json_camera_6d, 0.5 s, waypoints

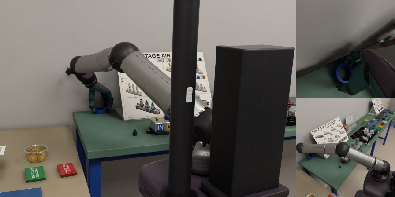R -221 44 1473, -1 97 24, 61 -18 77, 51, tips 15 16 124, 21 81 125, 4 82 125, -13 76 121, -28 78 109. Base. Camera 409, 2 -97 -23
{"arm": {"position": [-0.221, 0.044, 1.473], "rotation": [-0.790, -0.154, 0.593, 0.613, -0.180, 0.770], "gripper": 0.051, "thumb": [0.015, 0.016, 0.124], "index": [0.021, 0.081, 0.125], "middle": [0.004, 0.082, 0.125], "ring": [-0.013, 0.076, 0.121], "little": [-0.028, 0.078, 0.109]}, "base": [0.000, 0.000, 0.000]}

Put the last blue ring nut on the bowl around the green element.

{"arm": {"position": [-0.219, 0.015, 1.436], "rotation": [-0.790, -0.155, 0.593, 0.612, -0.179, 0.770], "gripper": 0.036, "thumb": [0.016, 0.036, 0.120], "index": [0.021, 0.068, 0.123], "middle": [0.005, 0.074, 0.124], "ring": [-0.013, 0.075, 0.121], "little": [-0.028, 0.077, 0.109]}, "base": [0.000, 0.000, 0.000]}
